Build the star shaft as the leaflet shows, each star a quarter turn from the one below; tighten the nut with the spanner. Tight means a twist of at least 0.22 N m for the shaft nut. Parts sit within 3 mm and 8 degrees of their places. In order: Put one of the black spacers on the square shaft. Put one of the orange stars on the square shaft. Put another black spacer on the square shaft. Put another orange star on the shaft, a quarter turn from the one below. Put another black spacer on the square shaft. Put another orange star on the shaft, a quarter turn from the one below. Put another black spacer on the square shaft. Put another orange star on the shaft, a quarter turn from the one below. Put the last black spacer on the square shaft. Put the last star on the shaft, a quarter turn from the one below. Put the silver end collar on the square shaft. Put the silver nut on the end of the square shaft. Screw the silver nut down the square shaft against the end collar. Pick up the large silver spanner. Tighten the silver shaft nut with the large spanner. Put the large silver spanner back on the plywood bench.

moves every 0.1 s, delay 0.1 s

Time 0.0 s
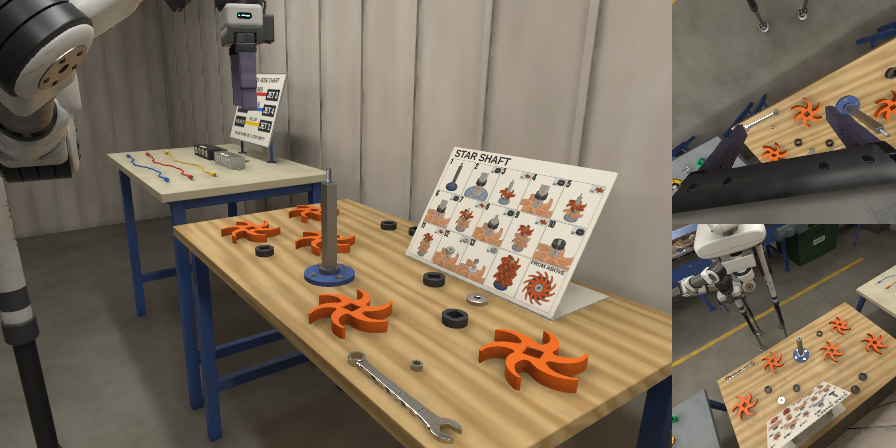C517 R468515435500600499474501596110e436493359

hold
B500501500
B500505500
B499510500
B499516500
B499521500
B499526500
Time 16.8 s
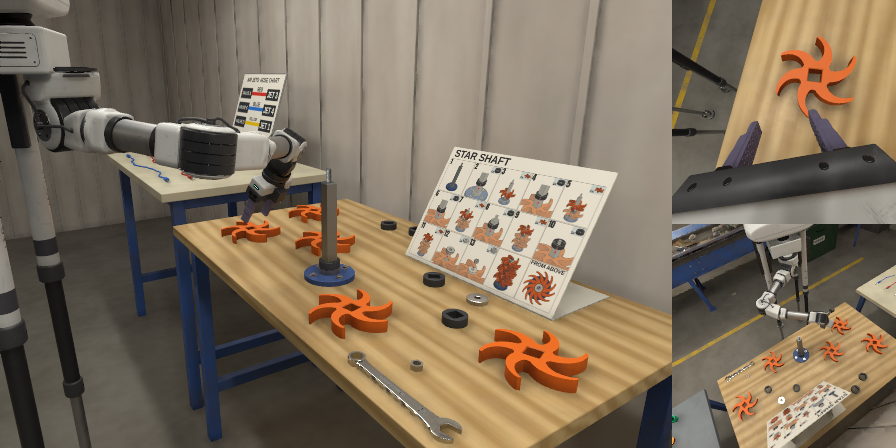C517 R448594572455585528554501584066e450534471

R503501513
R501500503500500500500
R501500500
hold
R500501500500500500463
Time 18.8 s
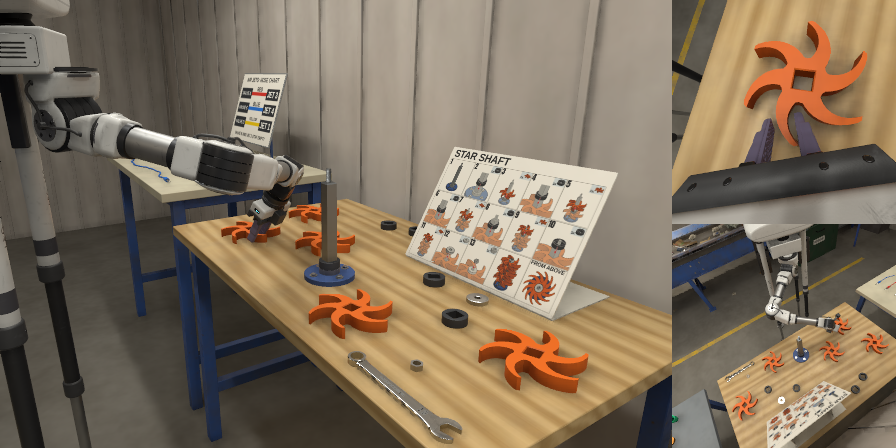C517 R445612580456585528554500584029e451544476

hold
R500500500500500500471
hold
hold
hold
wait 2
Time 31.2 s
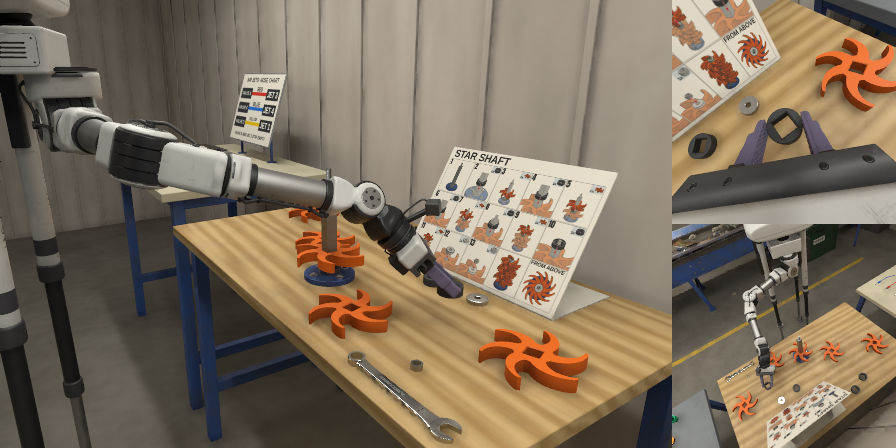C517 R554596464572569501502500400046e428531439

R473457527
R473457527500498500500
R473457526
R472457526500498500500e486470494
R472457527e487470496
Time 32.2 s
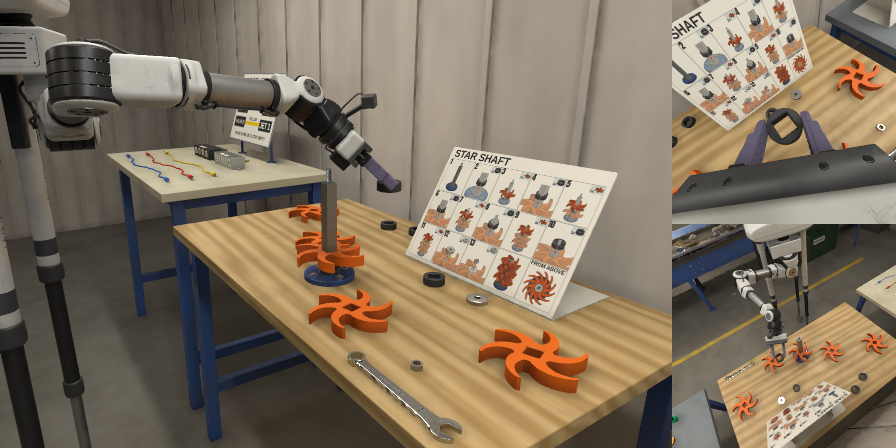C517 R527553490572569505507500400046e413503432

R467476533500498500500e494489500
R466486533500498500500e498502498
R466495532500498500500
R467502532500498501500
R467505532500498500500
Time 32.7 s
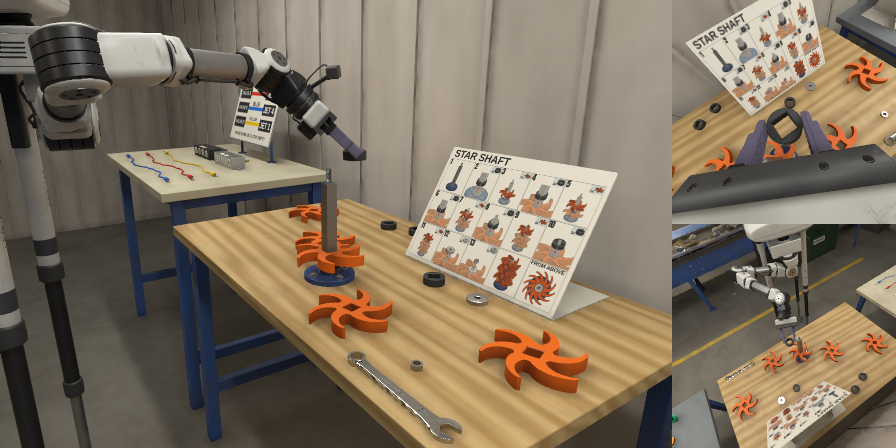C517 R509543507572569507511499401046e410498432

R472510527500498500500
R482515517
R492521508
R498525502
R500523501
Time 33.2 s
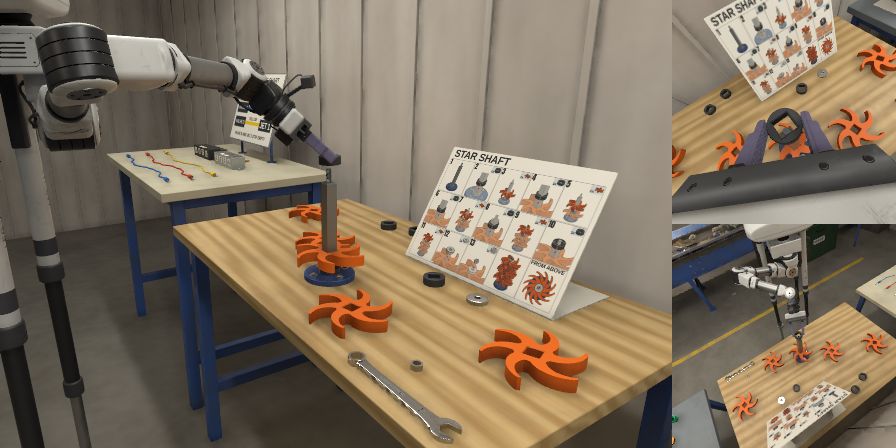C517 R499548517572569509513499401046e412499433

R501514500
R500506500
hold
hold
hold
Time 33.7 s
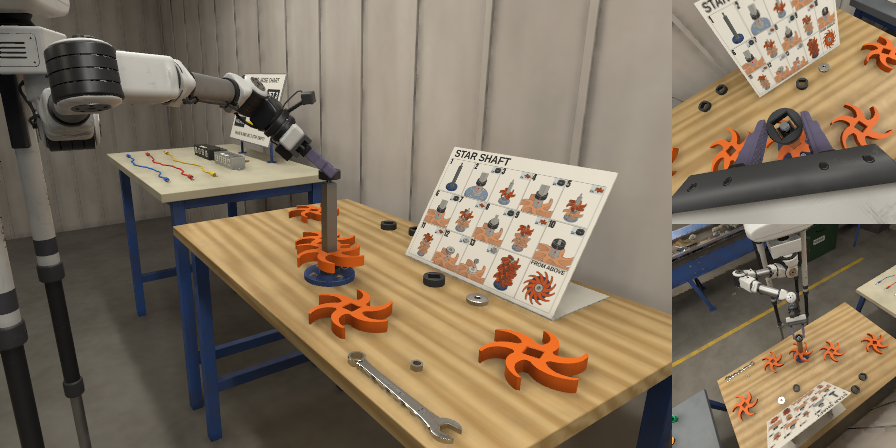C517 R499555517572569509513499401046e414503432

R500504499501500501500
R499508499
R499510499
R499511500
R500519500e504508501
R500531500e506515500
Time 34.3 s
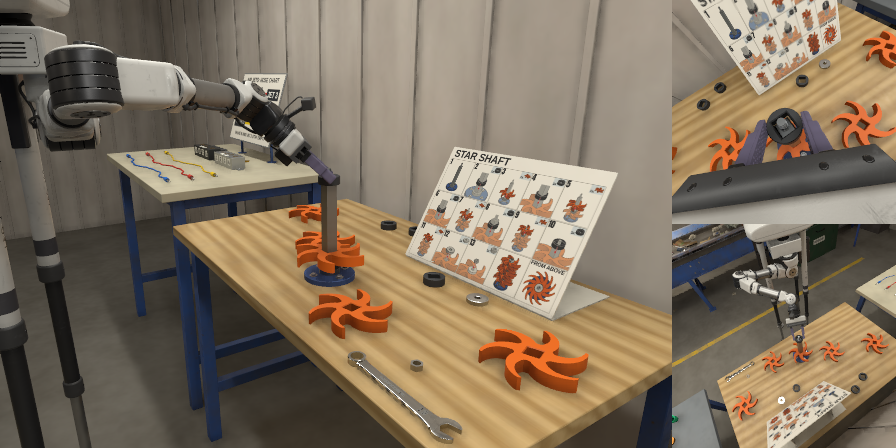C517 R499559517571570509513500401046e414506432

R501540500e507524499
R500545499e507531499
R500547499e506532499
R501547499e506533501
R501545499
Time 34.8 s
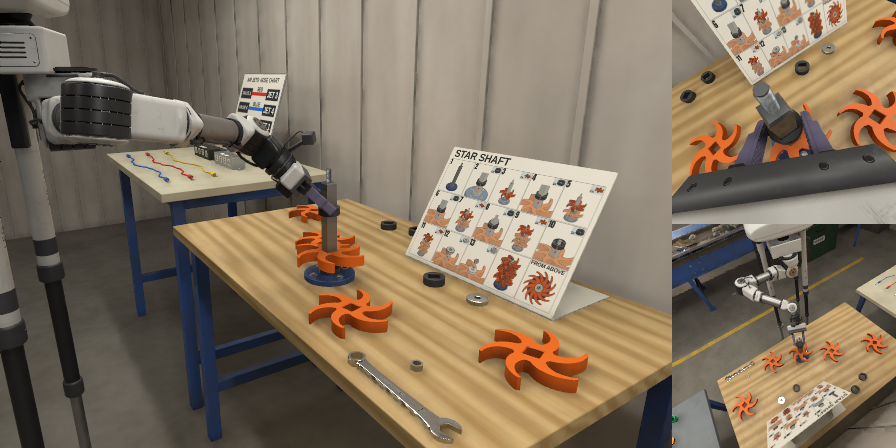C517 R499577517571569510513500401046e417517431

R501540499
R501531499e502520501
R500521499
R500510499
hold
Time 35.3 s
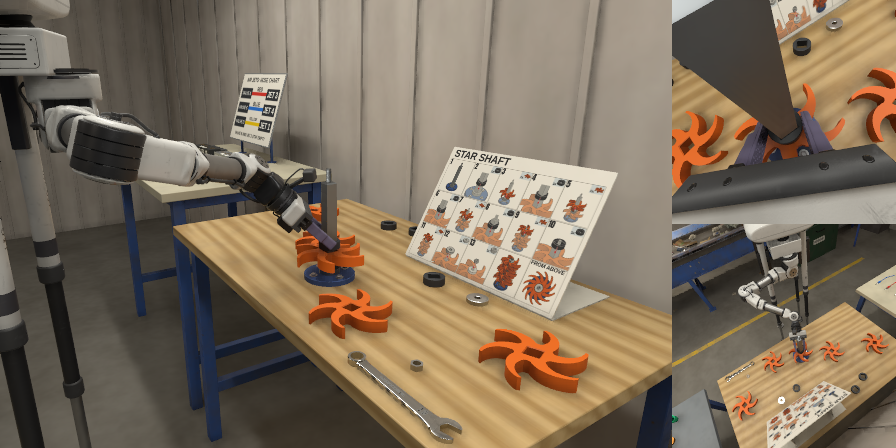C517 R499595517571569510513500401046e419530432

hold
R501500500500500500520
hold
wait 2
R500500500
hold
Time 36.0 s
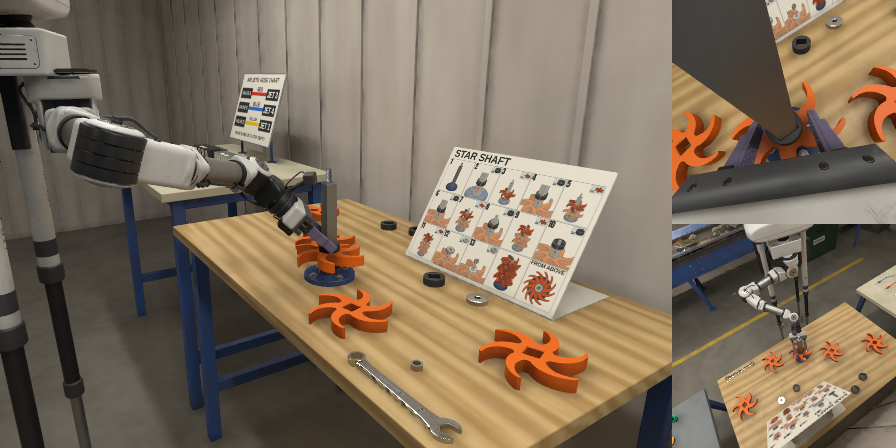C517 R499595517571569510513500401067e419530432

R498499500
R491493499
R482487498
R473482501499499500500
R470483508499497501500
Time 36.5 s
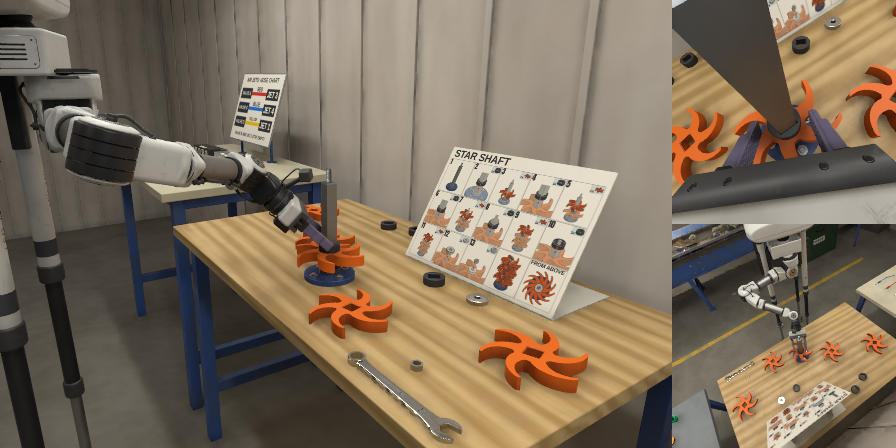C517 R495593516571569510513500401066e417529431

R473489525499492504500e507483505
R479498541499487506500e522485516
R484505553498484507500
R487509555497484507500
R488509556497484507500
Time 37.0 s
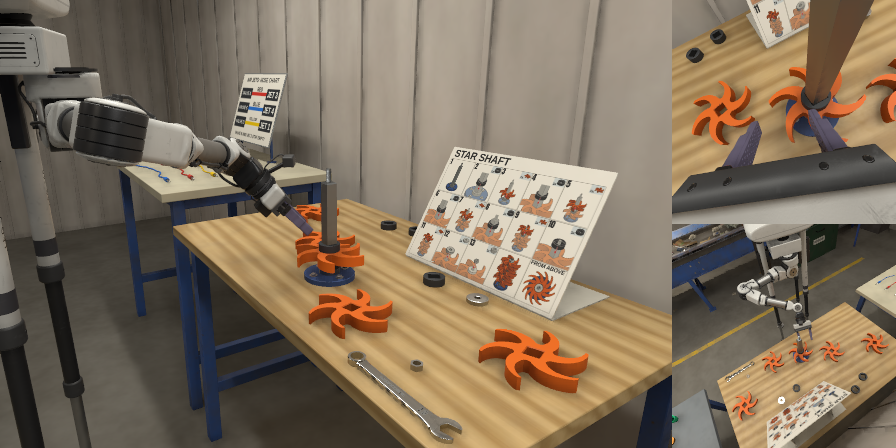C517 R483589530564574519528500404066e422523434

R488509556497483507500e536496536
R488509556497483507500e535494540
R488508553497484507500e532493541
R489506545497487505500
R491505534498489504500
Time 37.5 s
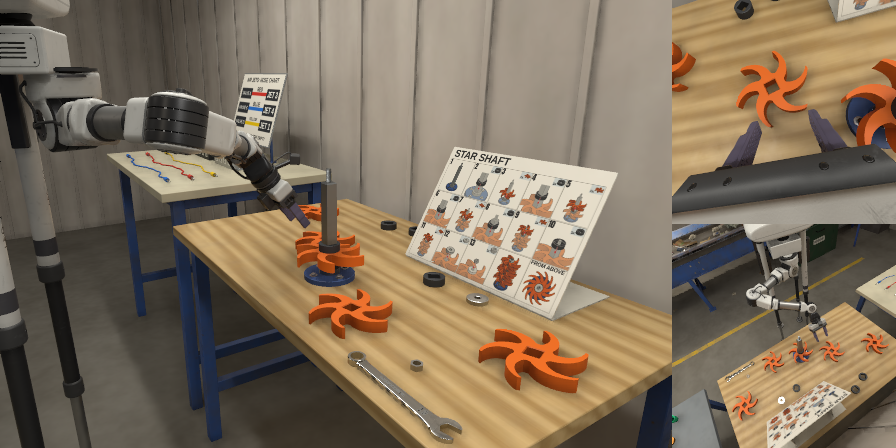C517 R478594558548582530554499416066e440521453

R495504519
hold
R500500500500500500500
hold
hold
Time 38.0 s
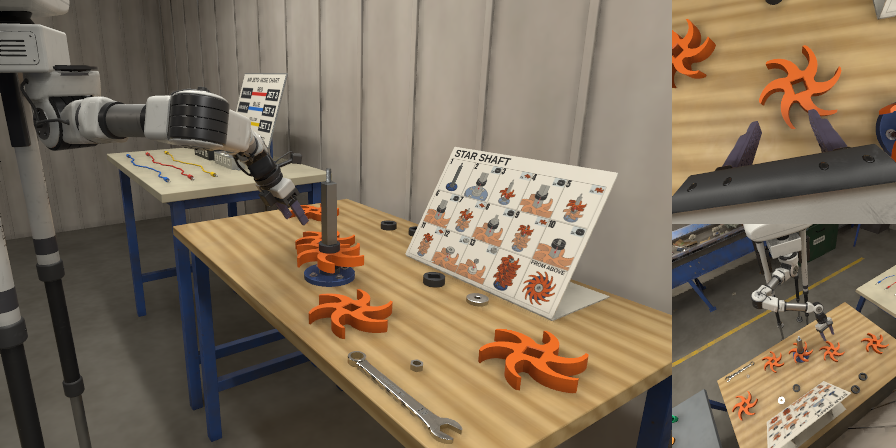C517 R475595567542585533562500421066e445521460

R502506502500500500463
R505513504
R506517506
R506518505
R505517505
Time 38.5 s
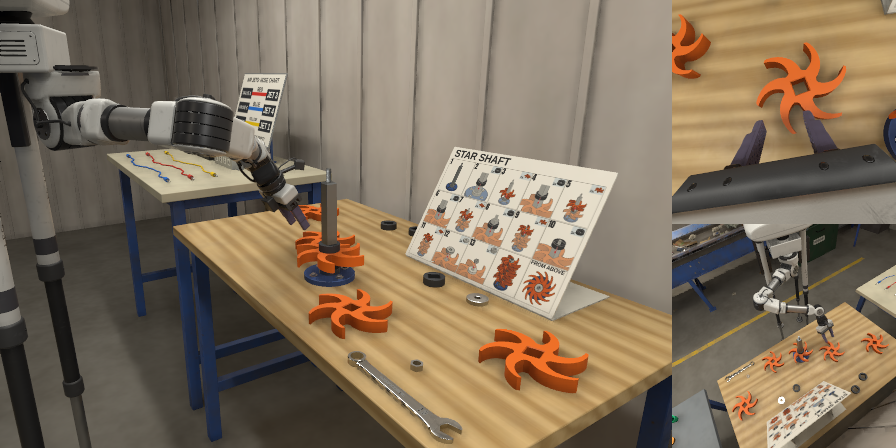C517 R477600568542585533562500421045e446524462

R504517504
R503517503
R502518501
R501518501
R501516500
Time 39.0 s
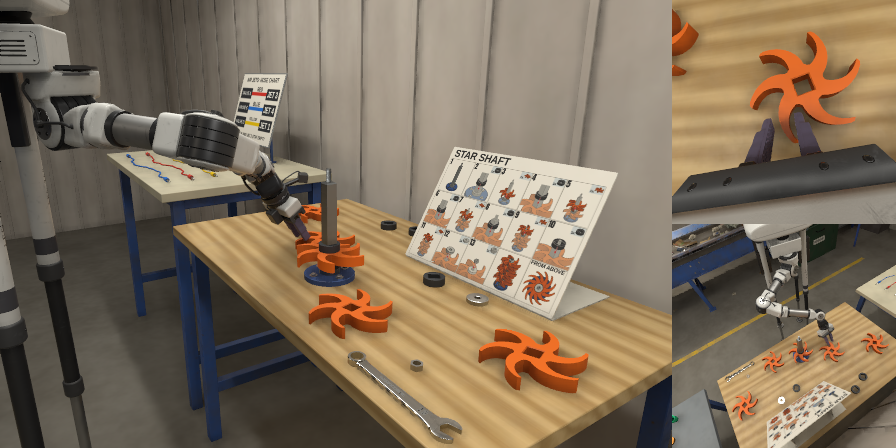C517 R479610570542585533562500421029e448532464

R500510500
Re501499501
hold
hold
hold
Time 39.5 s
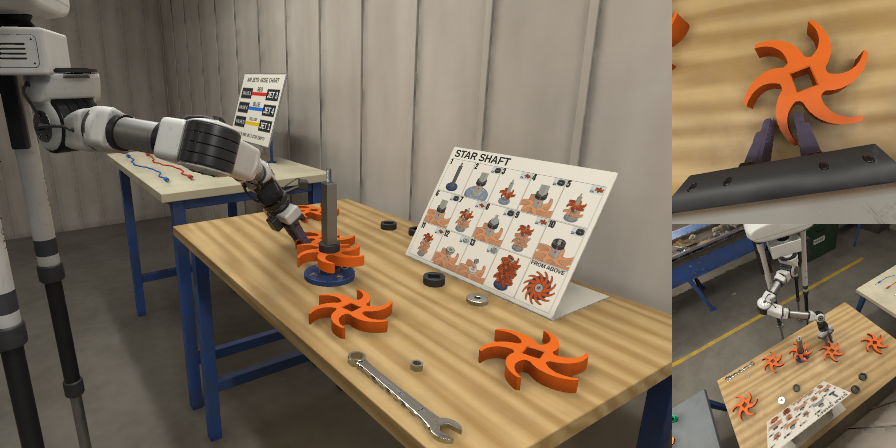C517 R479612570542585533562500421029e448533465

hold
R500501500500500500471
hold
hold
hold
hold
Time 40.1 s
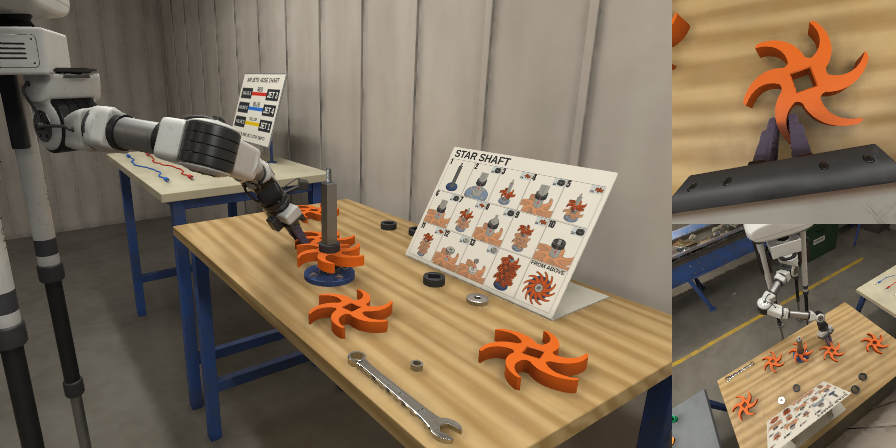C517 R479612570542585533562500421016e448533465

hold
R500497500
R500486500
R500471500
R501458499500500500500
R501450497e496464493
R501444495e493459491
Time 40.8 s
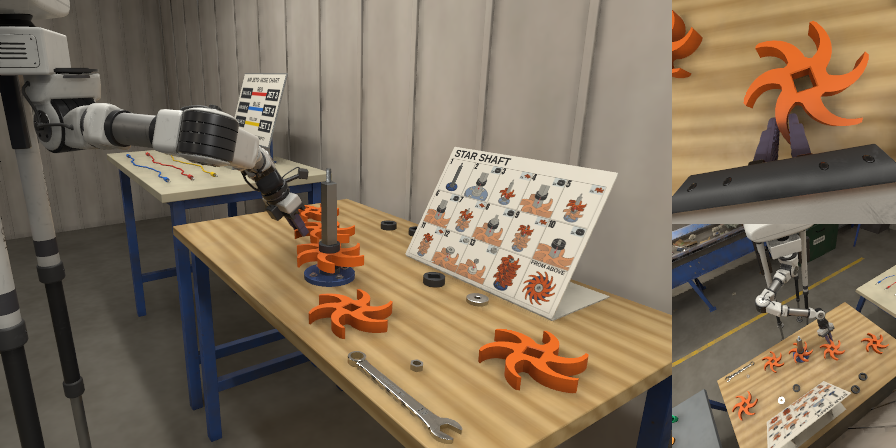C517 R479603570541585533562500421015e447527464

R500441493e490460490
R500441493500501500500e488462489
R501441493
R501441493
R501441492500501499500
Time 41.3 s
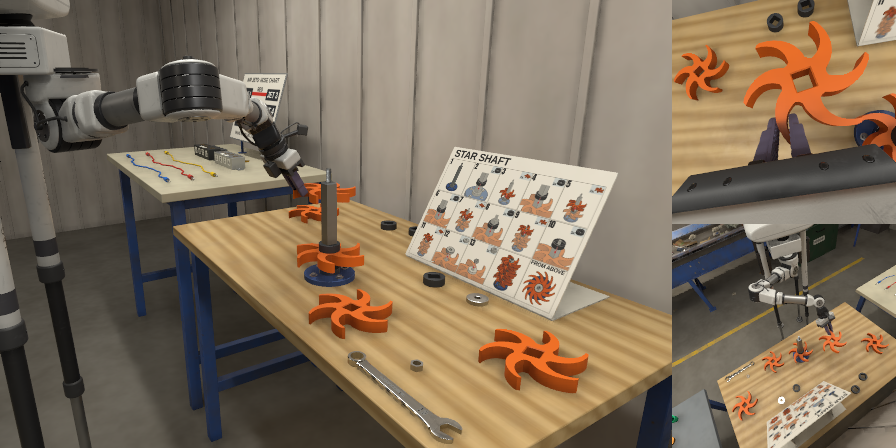C517 R479572566541585532561500421015e441505458

R501444486500502499500
R502449480501503499500
R503458469500504499500
R504468460500505500500
R504481454500506500500
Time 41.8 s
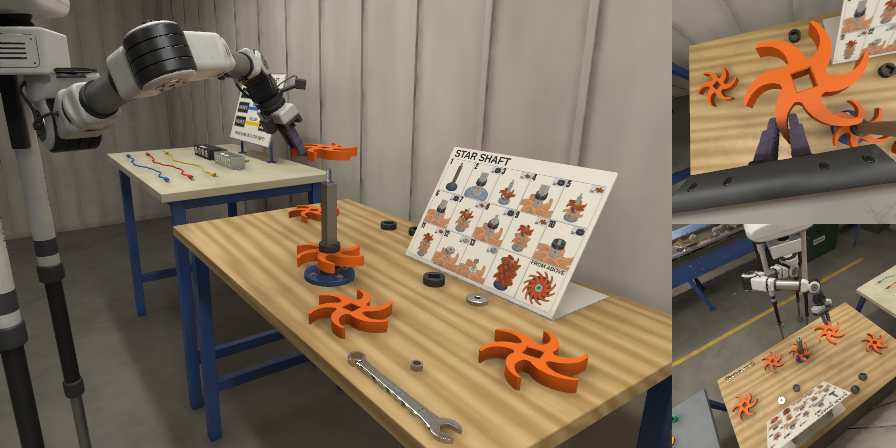C517 R480547556543585530557500418015e430495449

R504492451500507500500
R504499451500507499500
R504502451500507499500
R504504451500506499500
R504505453500506500500
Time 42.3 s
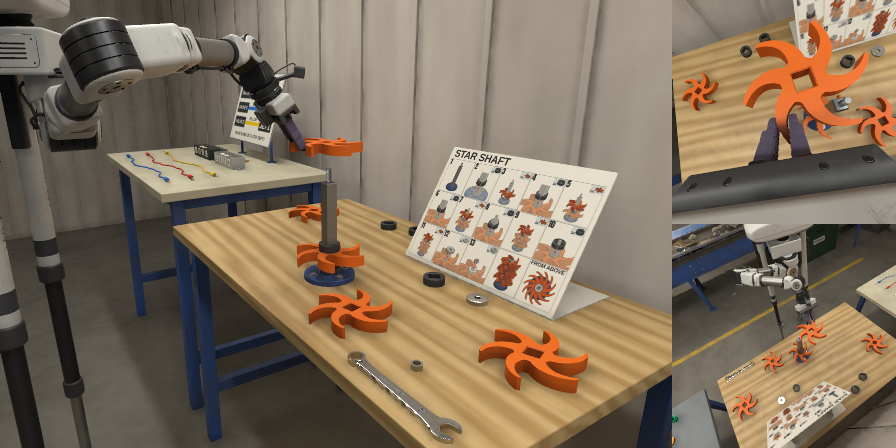C517 R481544534546585526548500412015e417497437

R503510466499504500500
R502516480499503500500
R501523493
R500525497
R500519500500500499500
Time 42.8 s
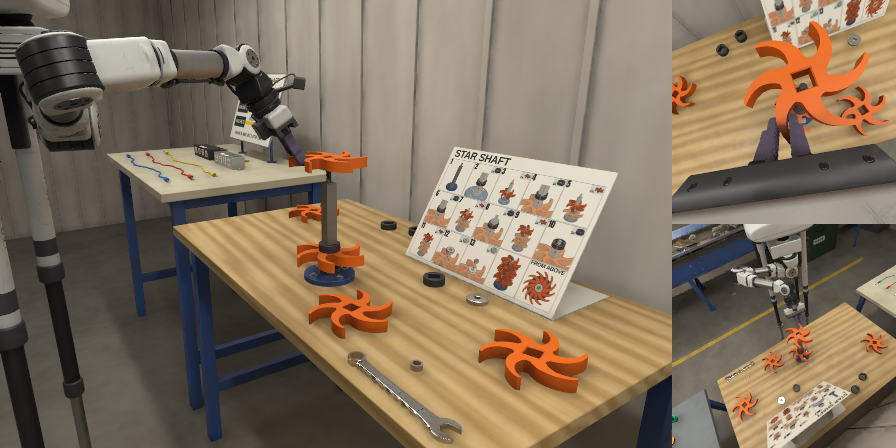C517 R483551520547585522542500409015e407502429

R500509500
R500502500
hold
hold
R500503500500499499500
R500507500500498499500
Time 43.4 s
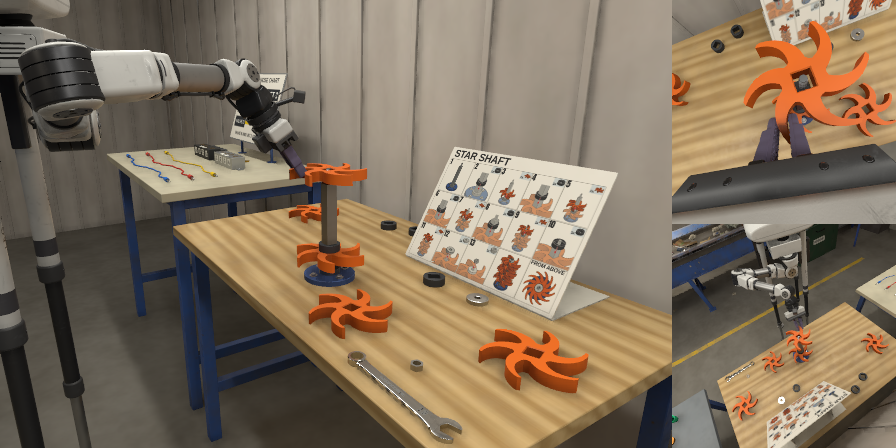C517 R483556520548585522542500409015e408505429

R500508500
R500508500
R500511500
R501517500
R501528500
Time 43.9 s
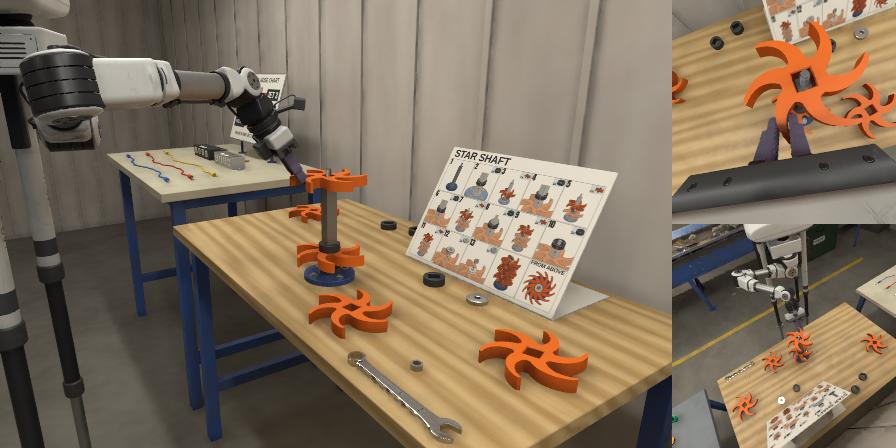C517 R483560520548585523544500410015e408507428

R501537500
R500544500
R500546500
R500545500
R501540500e505521501
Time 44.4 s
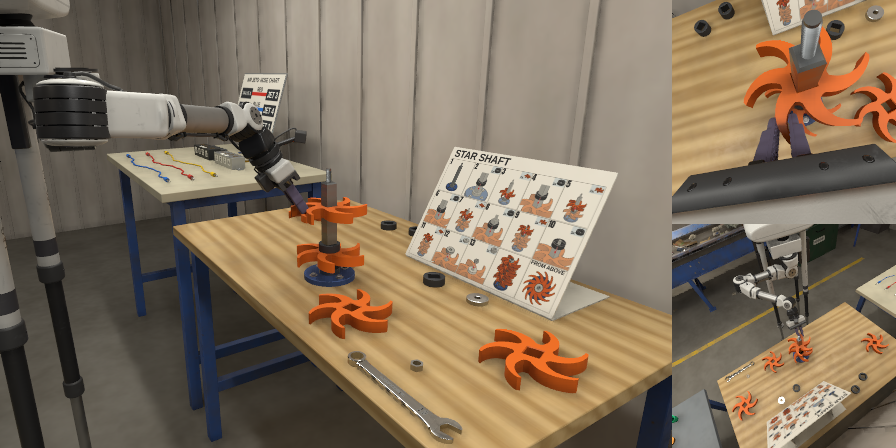C517 R483578520548585523544500410015e410517428

R501530500e504516502
R500519499
R500510499
hold
hold
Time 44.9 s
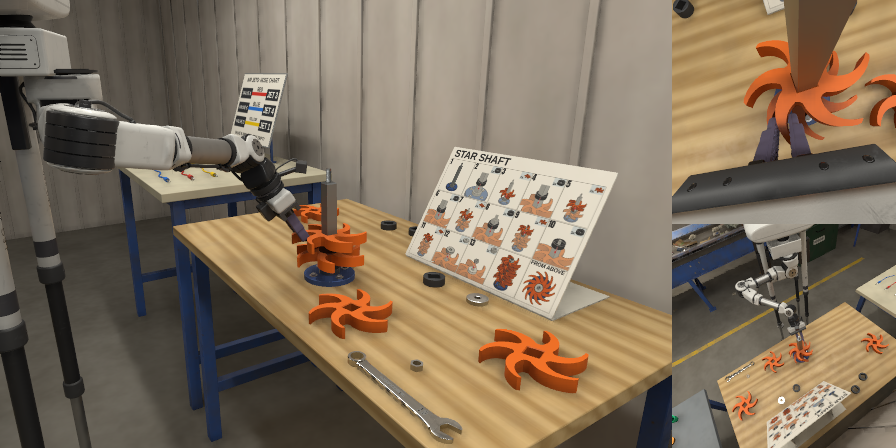C517 R483592520548585523544500410015e412525428

R501500500500500500514
hold
hold
hold
hold
hold
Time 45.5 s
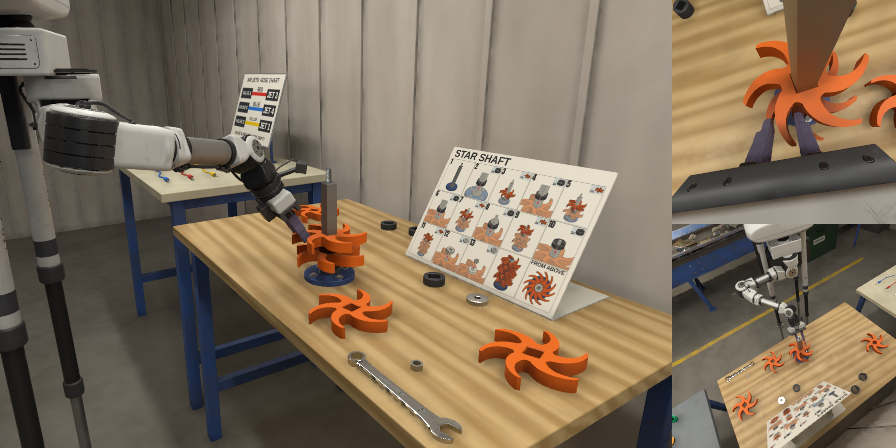C517 R483592520548584523544500410029e412525428

R499498500
R496488499
R491477500500501500500
R483473510501502499500
R475479524501502499500
R473493539501503498500
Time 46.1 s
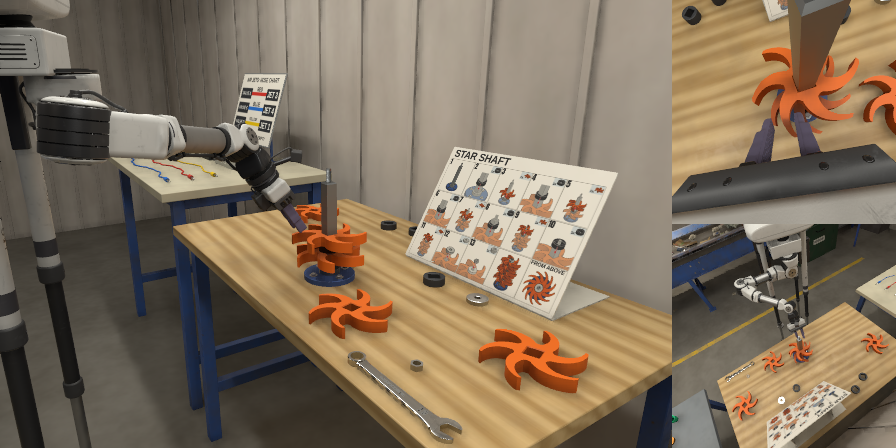C517 R478584522549584523543500410029e411521428

R477506548501503497500
R489513555502503497500
R503512556502503497500
R518509556501503498500
R527507553501503498500e545509554
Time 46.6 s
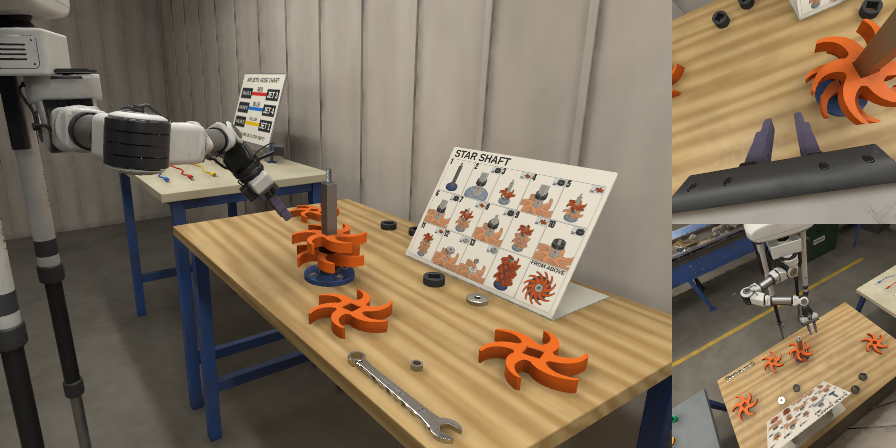C517 R472586544554581523538500408029e430528441

R532506551501503498500e538506553
R533506549501502498500e531507551
R537507547501502498500
R542507544501502498500
R546507539501502498500
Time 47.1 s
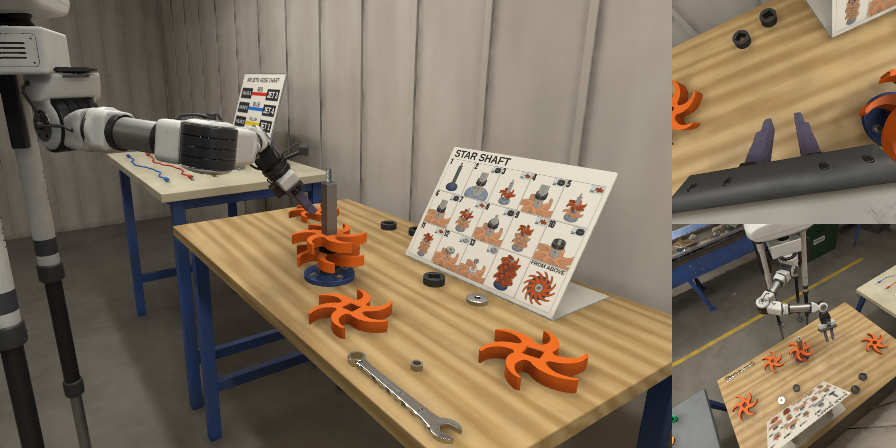C517 R490590571558579520534500406029e451534471

R549508533501502498500
R553509526501502497500
R556509521501502497500
R559509515501502498500
R560509511501502498500e505503530
